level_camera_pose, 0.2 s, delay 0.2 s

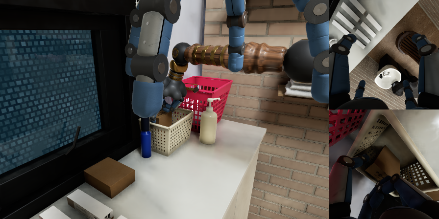R -7 345 884, -27 95 17, -54 0 -84, 121, tips 0 -70 183, -26 0 110, 0 71 183, 14 0 140. L 48 43 242, 0 100 0, 55 0 83, 195, tips 0 110 179, 110 0 179, 0 -110 179, -110 0 179. Camera 1561, 0 34 94, 100 0 0
R498586471473595517446500416121t500500500i500500500m500500500r500500500 L512511310500600500555500583195t500500500i500500500m500500500r500500500

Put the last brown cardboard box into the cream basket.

R498586471473595517446500416128t500495496i500500504m500502497r504500493
